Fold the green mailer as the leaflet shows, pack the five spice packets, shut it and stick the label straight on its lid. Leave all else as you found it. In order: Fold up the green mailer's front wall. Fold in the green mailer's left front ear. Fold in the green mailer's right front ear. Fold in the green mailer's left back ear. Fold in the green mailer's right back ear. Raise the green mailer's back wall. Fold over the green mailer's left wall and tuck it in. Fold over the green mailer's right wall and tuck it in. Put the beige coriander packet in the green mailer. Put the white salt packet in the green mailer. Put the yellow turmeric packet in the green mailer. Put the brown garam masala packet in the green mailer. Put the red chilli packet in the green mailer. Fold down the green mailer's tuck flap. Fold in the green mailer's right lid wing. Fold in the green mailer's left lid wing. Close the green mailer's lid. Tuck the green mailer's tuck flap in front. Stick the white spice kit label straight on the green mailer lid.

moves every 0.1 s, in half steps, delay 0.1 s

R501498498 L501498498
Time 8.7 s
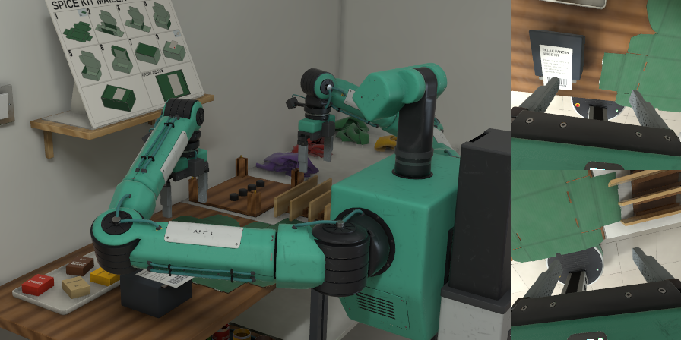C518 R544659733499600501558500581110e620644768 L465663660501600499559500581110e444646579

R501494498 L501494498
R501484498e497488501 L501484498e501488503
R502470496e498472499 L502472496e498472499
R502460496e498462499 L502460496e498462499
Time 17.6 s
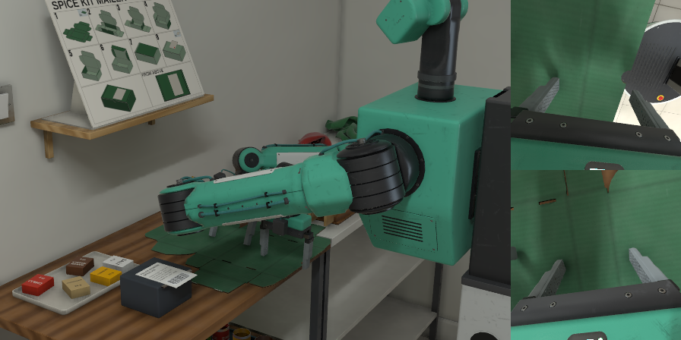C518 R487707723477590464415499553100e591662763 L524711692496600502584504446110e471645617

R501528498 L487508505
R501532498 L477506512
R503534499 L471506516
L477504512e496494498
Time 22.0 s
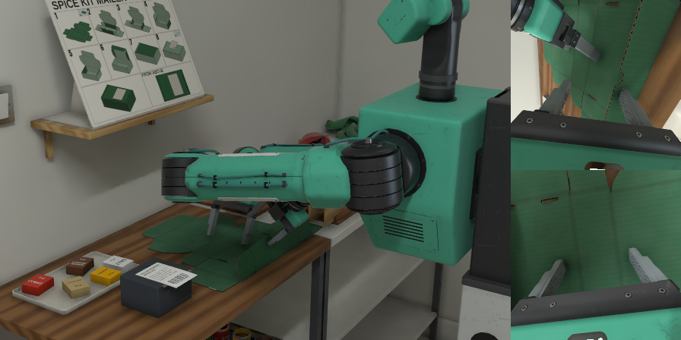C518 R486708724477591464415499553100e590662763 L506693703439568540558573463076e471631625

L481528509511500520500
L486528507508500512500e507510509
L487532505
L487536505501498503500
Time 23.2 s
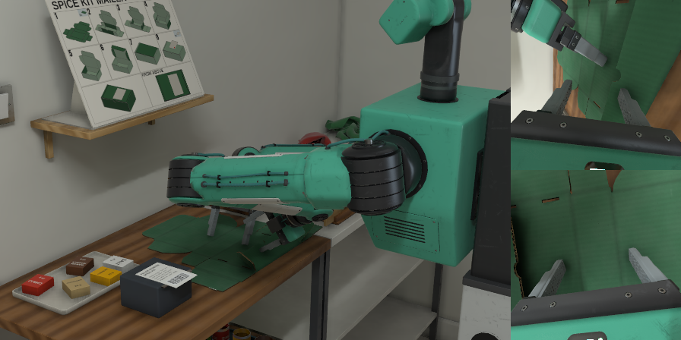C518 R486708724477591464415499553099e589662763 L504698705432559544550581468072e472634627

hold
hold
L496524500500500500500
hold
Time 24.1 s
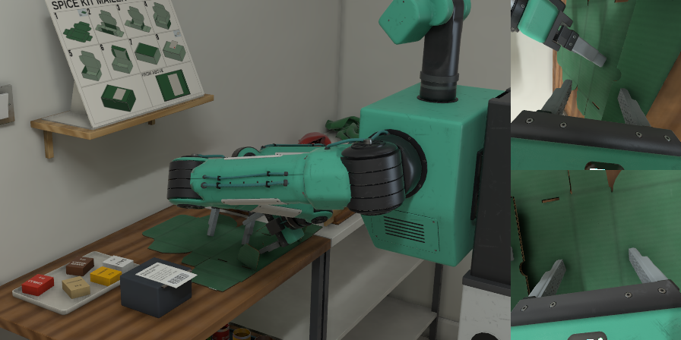C518 R486708724477591464415499553099e590662763 L504699705432559544549581468072e473634627

R502514496 L528460480483500473500e484472482
R501504498 L537466475477500462500e486476481
R508486497 L543482471471500455500
R523470492 L548490464470502452500
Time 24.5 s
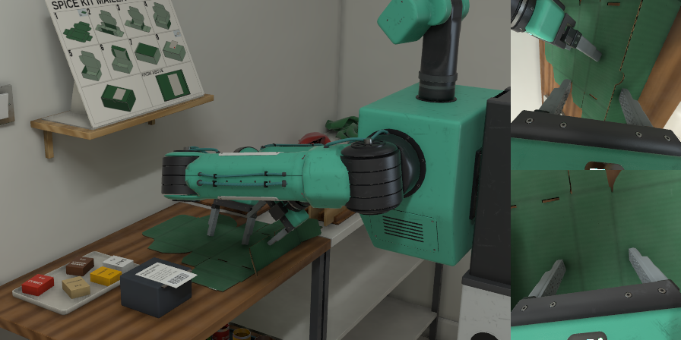C518 R486707724478591464415500552100e590662763 L509692701445575536564566459076e470630624

R559474484 L555496447474502459500
R592492474 L561502428479500467500
R607506470 L561508419481500472500
R598514470 L554514419481500472500
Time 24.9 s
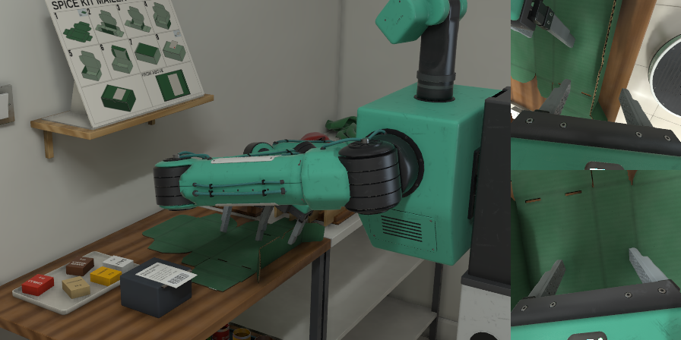C518 R501704720478591465415499552100e605662768 L522691688474595518580531449076e467634616

R561518478 L534526416482500471500e485526444
R522520490 L513540414481500472500
R502522494 L492550416483500478500
R502520496 L481552422488500482500
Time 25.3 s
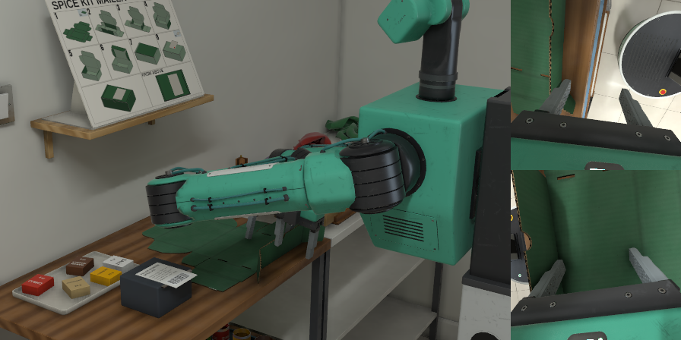C518 R512707717478591465415499552100e611662769 L528696672492600506584510446076e464638606

R502524496 L458532445
R501526498 L440510472
L437502495
L443500511
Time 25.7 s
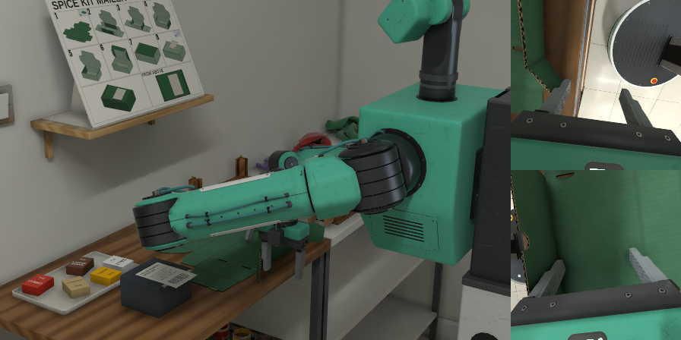C518 R512708717477591464415499552100e612663769 L520703660500600501584501446076e461641589

L450500526
L454500541
L466500553
L482500562
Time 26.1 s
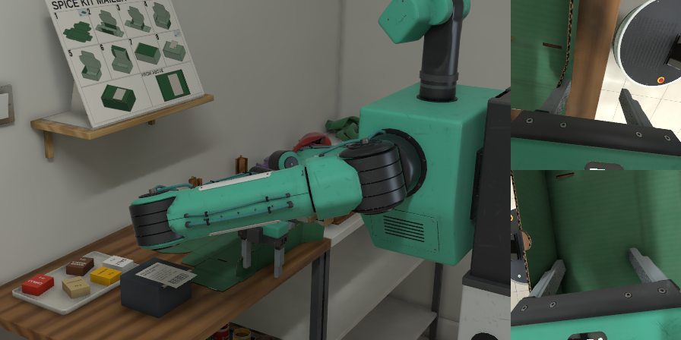C518 R512708717477591464415499552100e612663769 L508703665500600501584500446076e461638587

L503500564
L518500564e514502569
L529500558e515500567
L533498551
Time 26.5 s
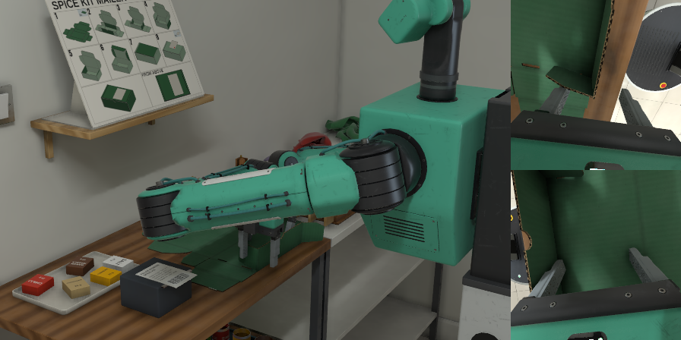C518 R512708717477591464415499552100e612663769 L508703679500600500584500446076e463639599

R502528496 L522498531
hold
hold
L499500497
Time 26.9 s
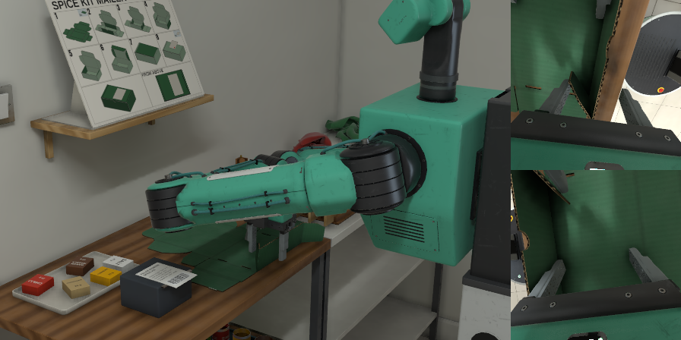C518 R512708717477590464415499552100e611663769 L513703686500600500584501446076e465639607

hold
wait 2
L498502499
hold
hold
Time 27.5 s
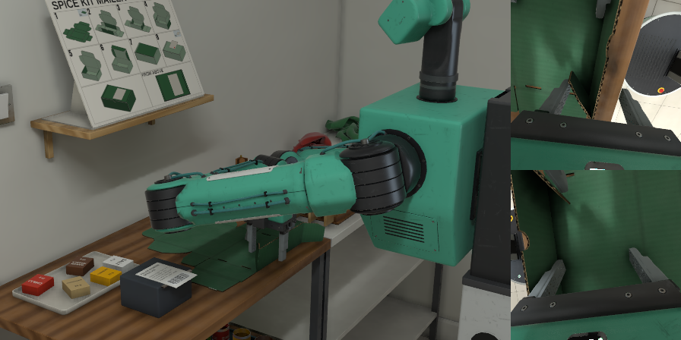C518 R512708717477590464415499552100e612663769 L512703686500600501584501446076e465639607

hold
R501470498501500498476e491482507 L500498500498500499460
R505416498 L500498500498500499460
R529394499505500498500 L501498498500500500460
